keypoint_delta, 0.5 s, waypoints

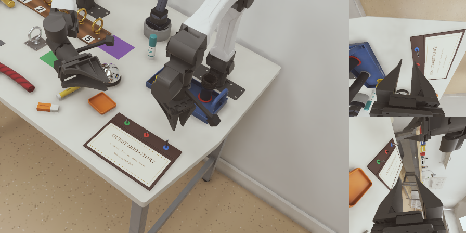R -90 762 753, 62 21 -76, 17 -98 -14, 36. L 118 798 659, -6 100 6, -80 -1 -60, 28. Camera 884, 10 75 65, 99 -13 0

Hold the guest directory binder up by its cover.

R500500500500500500500500500 L469531486517502492511500485
